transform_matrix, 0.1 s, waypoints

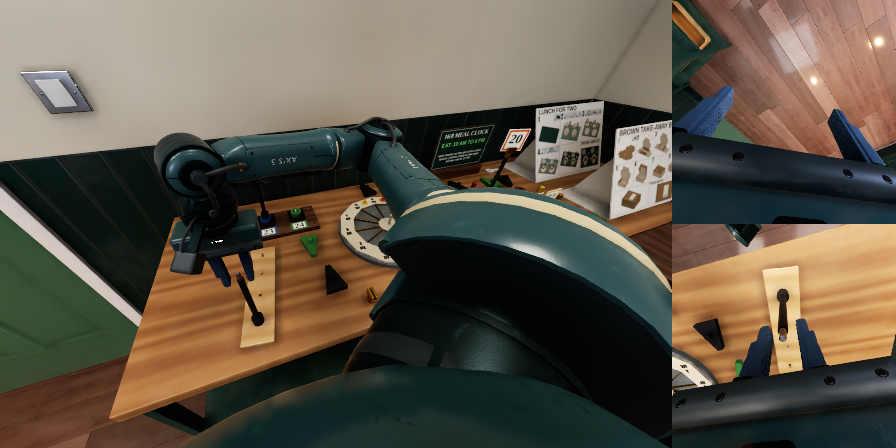R 367 -161 174, 0 1 -100, 56 83 1, 29. L 291 439 220, 0 0 -100, -12 99 0, 110. Base. Head -53 40. Camera 81 -68 501, 46 -61 -64, -80 -60 0
right matrix: -0.827 0.562 0.004 0.367 0.562 0.827 0.007 -0.161 0.001 0.008 -1.000 0.174; gripper: 0.029
left matrix: -0.993 -0.119 0.004 0.291 -0.119 0.993 0.004 0.439 -0.004 0.003 -1.000 0.220; gripper: 0.110
base: 0.000 0.000 0.000
head: -0.924 0.699

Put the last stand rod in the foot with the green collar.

right matrix: -0.827 0.562 0.006 0.369 0.563 0.827 0.008 -0.162 -0.001 0.010 -1.000 0.130
left matrix: -0.993 -0.118 0.000 0.292 -0.118 0.993 0.002 0.438 0.000 0.002 -1.000 0.221
base: 0.000 -0.001 0.000
head: -0.917 0.700
